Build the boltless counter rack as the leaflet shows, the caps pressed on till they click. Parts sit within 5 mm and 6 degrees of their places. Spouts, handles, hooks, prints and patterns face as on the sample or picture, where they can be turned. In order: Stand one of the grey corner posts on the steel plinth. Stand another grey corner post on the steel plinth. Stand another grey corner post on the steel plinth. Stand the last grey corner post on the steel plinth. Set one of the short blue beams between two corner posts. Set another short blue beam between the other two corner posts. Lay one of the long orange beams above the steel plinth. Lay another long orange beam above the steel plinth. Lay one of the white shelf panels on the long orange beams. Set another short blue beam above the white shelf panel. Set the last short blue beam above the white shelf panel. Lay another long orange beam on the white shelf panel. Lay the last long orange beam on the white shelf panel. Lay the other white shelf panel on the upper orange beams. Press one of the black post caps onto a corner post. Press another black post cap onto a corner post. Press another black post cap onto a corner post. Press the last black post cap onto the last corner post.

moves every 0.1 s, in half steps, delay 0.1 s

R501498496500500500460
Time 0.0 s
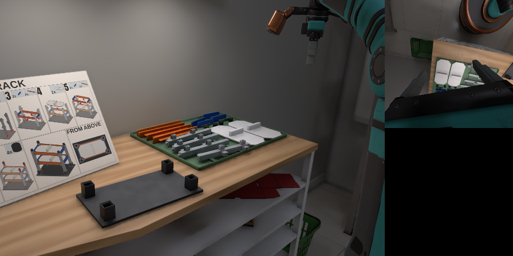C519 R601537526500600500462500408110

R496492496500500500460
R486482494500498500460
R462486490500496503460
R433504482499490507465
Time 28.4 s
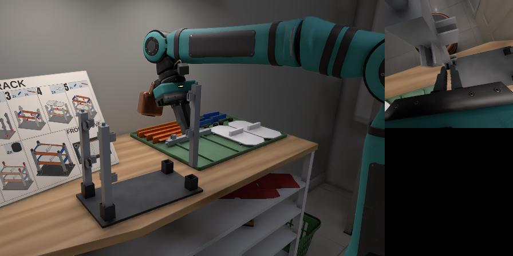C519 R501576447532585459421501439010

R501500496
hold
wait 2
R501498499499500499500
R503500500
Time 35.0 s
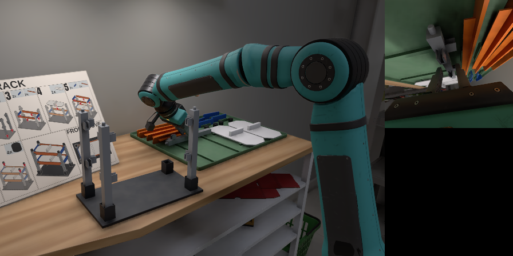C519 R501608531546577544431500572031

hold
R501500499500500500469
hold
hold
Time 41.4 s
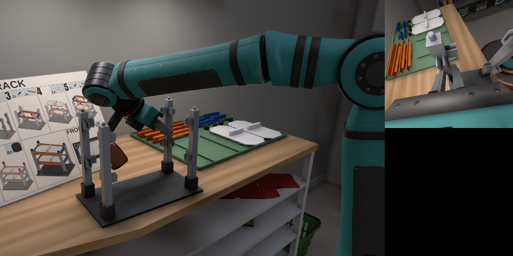C519 R488581465561564547561500421035

hold
R503494500
R503482500
R504462501
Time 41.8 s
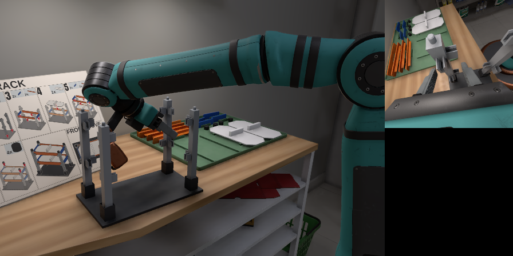C519 R488581465561564547561500421059

R513434504503504503500
R526412514503508506500
R547404532507516513500
R565410553511524520500
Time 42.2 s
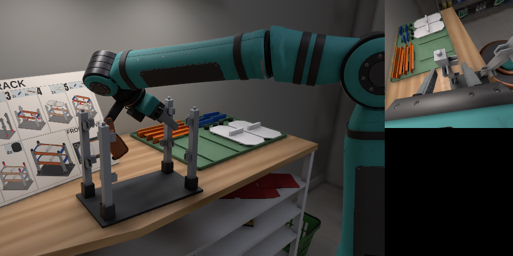C519 R490571467561565546559502419059

R578432580520540531500
R584456603526552539461
R576484620531566548500
R566506627536576552500
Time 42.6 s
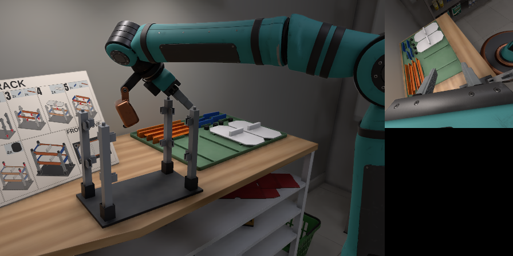C519 R501560480558571539538519409040

R552522630537584554500
R542534631538588552500
R533542631538590552500
R528546631540592551500
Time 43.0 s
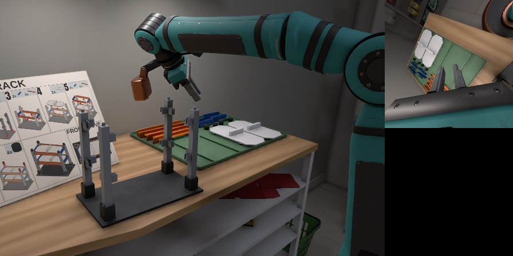C519 R510564501552581529485541410020

R523550630538594549500
R518552630537594548500
R513556631534596545500
R509558630534598545500
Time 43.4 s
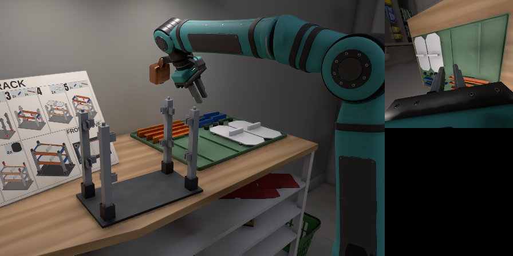C519 R513572522541589521433545441020

R506560630531598545500
R505560629531600545500
R504560627530600544500
R502562632527600541500
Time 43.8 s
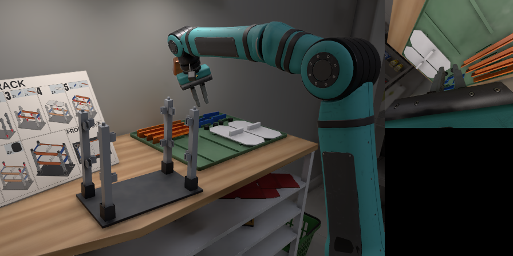C519 R514581543529594517405530495020

R501564636526592537500
R502566640521582532500
R504564636517564525500
R508562623511546520500
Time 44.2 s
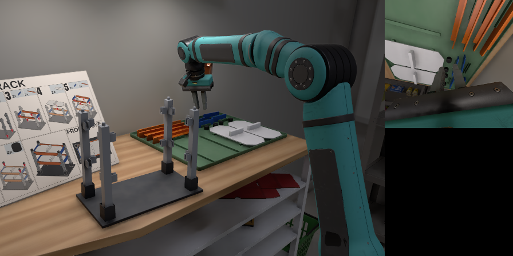C519 R514592565518597518411508546020

R509554596507526510500
R509544565506514506500
R507528535503506503500
R504516516
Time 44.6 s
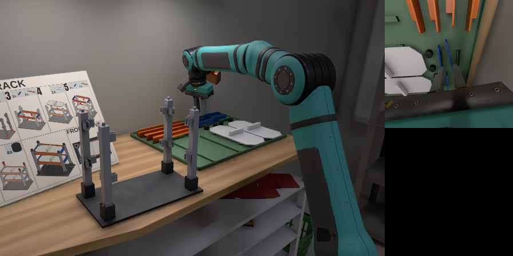C519 R515601581515597519420501560020

R503506506
hold
hold
hold
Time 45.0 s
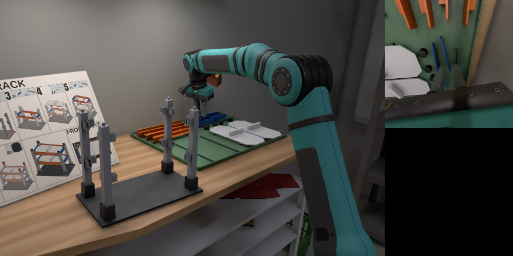C519 R516603582514597519420500560020

hold
hold
R501496496
R500496494
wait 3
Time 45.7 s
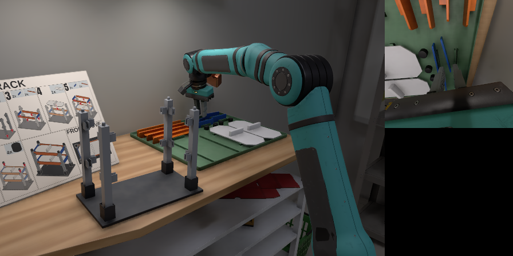C519 R516603582514597519420500560020

hold
R500506497
R500516497
R500524497
R501524499
R501516499
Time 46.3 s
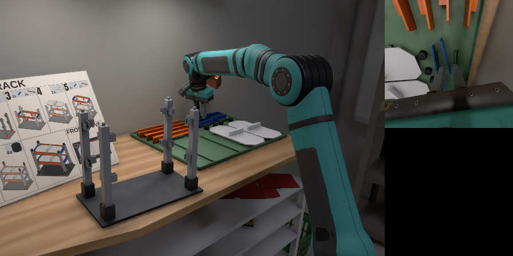C519 R515606582514597519420500560020

hold
R501502496
R501498496500500500480
hold
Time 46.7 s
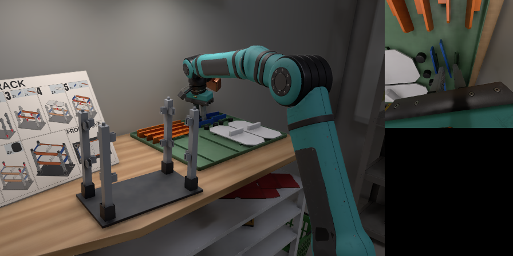C519 R516608582514597519420500560020

hold
hold
R501494499
R501480499
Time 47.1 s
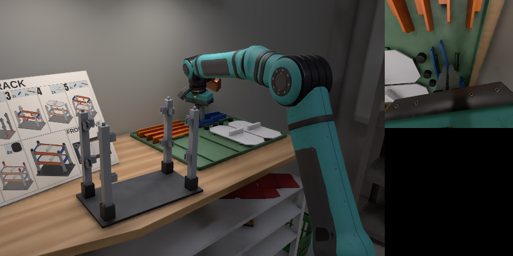C519 R516608582514597519420500560003

R500460494
R493434479
R480414458
R466400427
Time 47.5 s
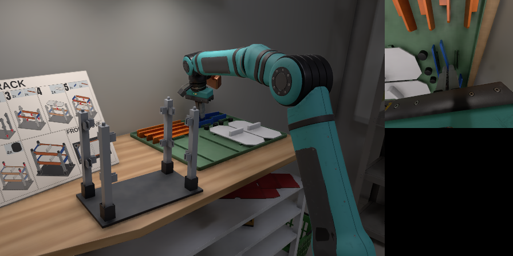C519 R515602581514597519420500560003

R453394400500498500500
R441398380500492500500
R434402367500486500500
R431410362500478500500
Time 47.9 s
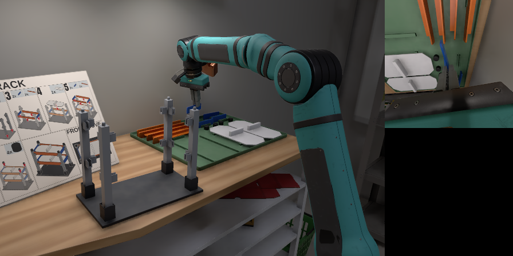C519 R507586565514597520419500558003

R430416360500472500500
R428420359499464501500
R428424356499458501500
R426426353499452501500
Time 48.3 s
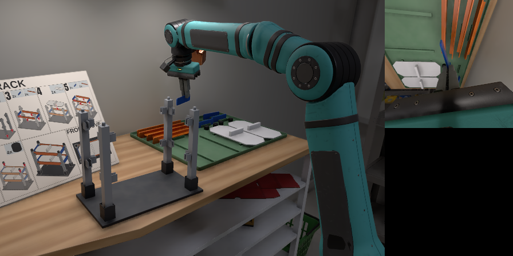C519 R496573543511597522411500545003

R424428352499448501500
R424432352499448501500
R424436352499448501500
R424438352499448501500
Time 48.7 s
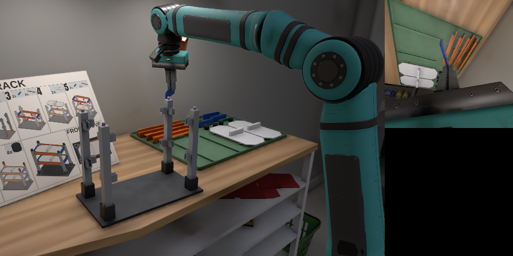C519 R484562520505597524402500518003

R424440349499448501500
R423442348499448501500
R423444345499448501500
R423448345500448500500
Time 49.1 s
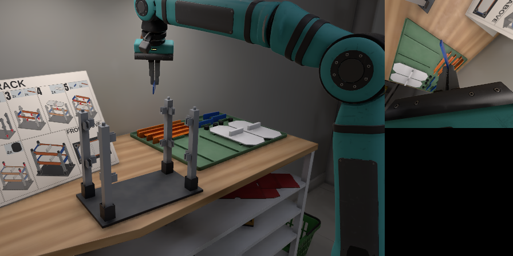C519 R471552496498597524401500489003

R424450343500448500500
R423456342499448501500
R424460341499448501500
R426468339499450501500
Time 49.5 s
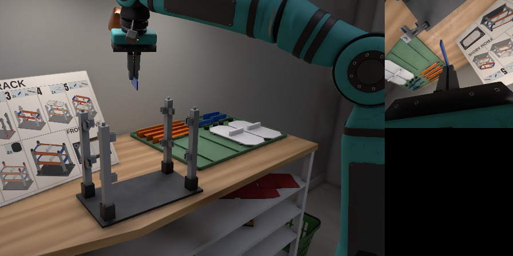C519 R459545471491597523408501461003

R426476339499454501500
R427488338499462501500
R430502338499470501500
R440528345499478501500
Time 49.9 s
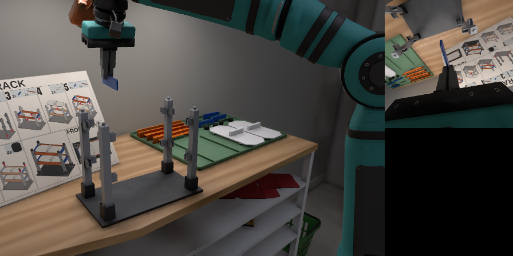C519 R447541445486597520420501440003

R450554357499486501500
R465590384499492501500
R480620410
R493638442
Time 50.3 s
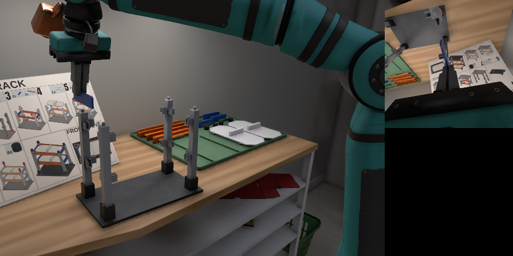C519 R439551423484597519425500434003

R501638465
R507616484
R507588493
R506556497
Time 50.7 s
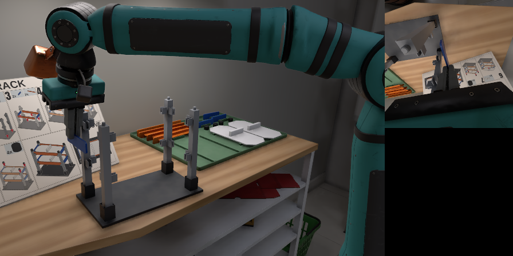C519 R439572417484597518425500433003

R504532499
hold
hold
hold
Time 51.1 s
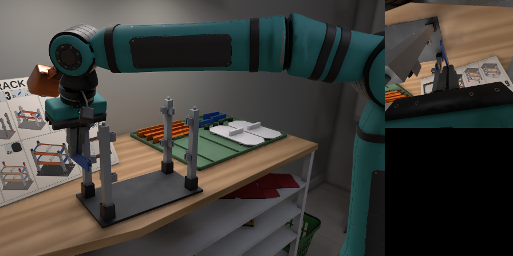C519 R439578417484597518425500433003

hold
hold
hold
R503498503
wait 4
R513500507
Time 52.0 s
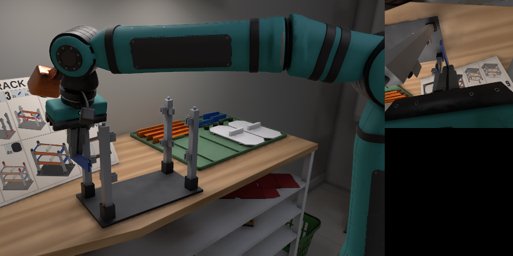C519 R439578417484597518425500433003

R521502513500498500500
R530502518
R530500518500496500500
R526500514
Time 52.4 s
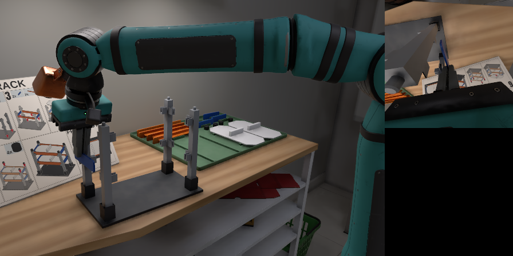C519 R443579420483597518426500433003

R518500510500500500500
R517500508500506500500
R517500511500514500500
R517500511500516500500
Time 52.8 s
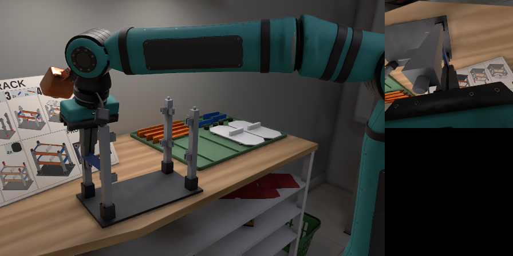C519 R446579421484597518425500434003

R513502510500514500500
R509506506
R506510503
R503516500
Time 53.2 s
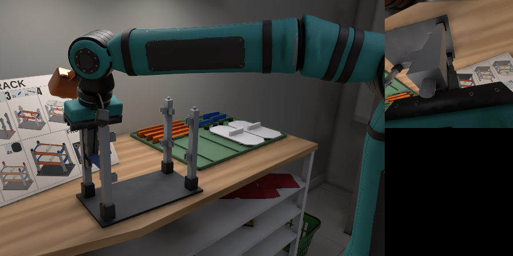C519 R447580423485597519421500439003

R503518500
R501518499
R501514501
R501508501
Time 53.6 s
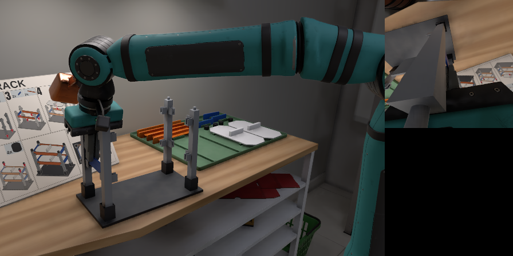C519 R447583422485597519421500439003

hold
R503500500
hold
hold
R503498500500500500511
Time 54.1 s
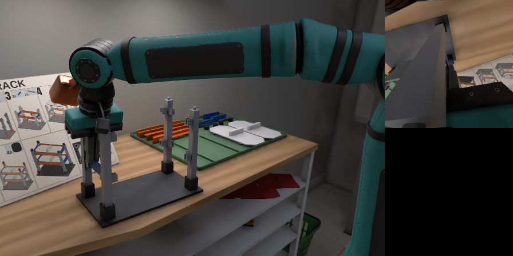C519 R447584423485597519421500439003

hold
hold
hold
R501492499
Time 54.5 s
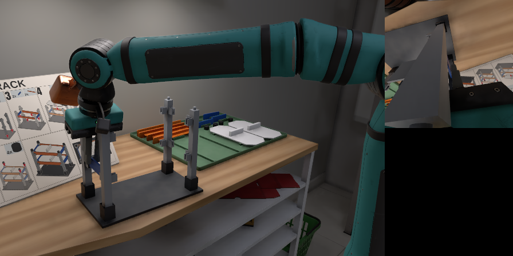C519 R447584423485597519421500439014

R501476501
R506454508
R520432525
R537422551500500500504
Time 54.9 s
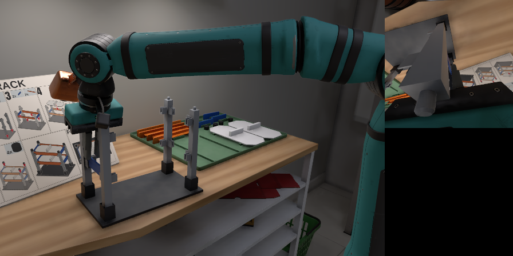C519 R448579424485597519421500439014

R558428586
R573442617
R581464640
R584480651500502500500
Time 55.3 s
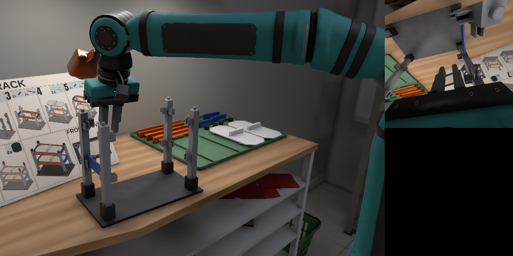C519 R457569440485597519421500439018

R584496657500506500500
R583506658501514499500
R580516661501526499500
R579522659501542499500
